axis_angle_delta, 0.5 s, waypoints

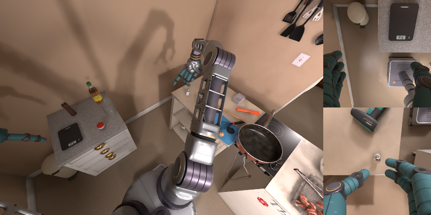R 619 -804 1109, 0 0 -100, 1 100 0, 47, tips 0 -39 232, 37 36 234, 0 37 235, -37 164 207. L 720 512 1171, 0 0 -100, 0 -100 0, 202, tips 0 120 232, 37 -117 234, 0 -117 234, -37 -117 234. Camera 37 -45 1915, 48 -35 -81, -59 -81 0

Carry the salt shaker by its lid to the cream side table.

done
